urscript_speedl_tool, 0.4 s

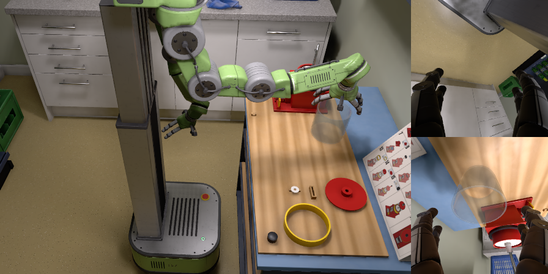R 502 911 1116, 12 90 41, -96 -1 29, 126, tips 19 -82 142, 18 82 142, -18 82 142, -18 -82 142. L -119 1327 1398, -43 87 26, -82 -25 -51, 126, tips 18 74 147, 18 -74 147, -18 -74 147, -18 74 147. Base. Camera 1939, 1 70 71, 100 -1 0

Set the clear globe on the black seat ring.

speedl(in_tool([0.003, 0.000, 0.012, 0.00, 0.00, 0.00]), a=5) # right
rq_move(0) # right
set_thumb([0.000, 0.000, 0.000]) # right
set_index([0.000, 0.000, 0.000]) # right
set_middle([0.000, 0.000, 0.000]) # right
set_ring([0.000, 0.000, 0.000]) # right
speedl(in_tool([0.000, 0.000, 0.000, 0.00, 0.00, 0.00]), a=5) # left
rq_move(0) # left
set_thumb([0.000, 0.000, 0.000]) # left
set_index([0.000, 0.000, 0.000]) # left
set_middle([0.000, 0.000, 0.000]) # left
set_ring([0.000, 0.000, 0.000]) # left
set_base([0.000, 0.000, 0.000])
